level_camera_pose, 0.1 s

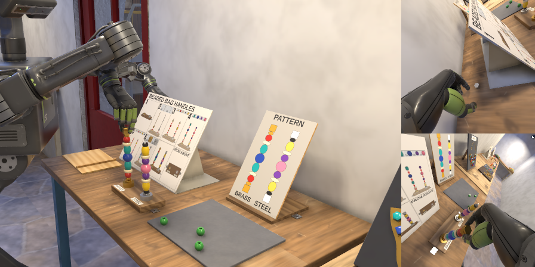R -227 329 1193, 0 100 -1, 70 -1 -72, 8, tips 10 30 124, 16 60 125, 7 45 63, -10 43 56, -22 42 51. L -183 411 1689, -4 100 -7, -84 1 54, 20, tips 15 -23 124, 15 -72 125, 6 -43 74, -10 -40 67, -22 -39 60. Base. Camera 547, 0 27 96, 100 -2 0
R443582548500600499570499428008t500500500i500500500m500500500r500500500l500500500 L454603672496600493416501554020t500500500i500500500m500500500r500500500l500500500 B500500500

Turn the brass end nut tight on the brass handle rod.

R443582548500600499570500428000t512527490i505477490 L454602672496600493416501553019t500499500r500499500
